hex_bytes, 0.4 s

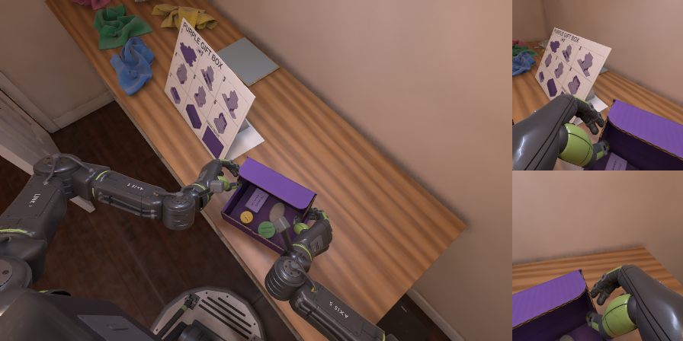R 128 731 237, -14 74 66, 97 -5 25, 18, tips 15 31 124, 24 66 126, 6 62 125, -10 41 58, -22 40 53. L -51 730 347, 65 74 18, 22 5 -97, 18, tips 15 -32 124, 24 -67 126, 7 -62 124, -10 -40 58, -22 -41 52. Base. Camera 1666, 0 89 45, 100 0 0

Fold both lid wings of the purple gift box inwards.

7F17E17F1A0980A583AF88037D58047F58507F97FF84B80E8018018228067F98337E78247EE5ED7FBA79B1580982E80D7F77C97F17FF7B780C8017FF8227FC806824800800800
